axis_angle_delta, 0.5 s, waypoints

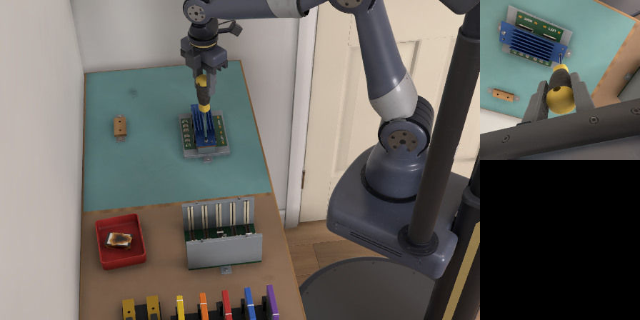R 522 125 217, 0 0 -100, -98 20 0, 31. Base. Camera -256 1214 1245, 38 -61 -69, -85 -53 0

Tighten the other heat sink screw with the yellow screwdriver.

position: -0.3 0.2 -0.2; rotation: 0.01 0.01 -1.00 68.8; gripper: 0.0
base: 0.0 0.0 0.0
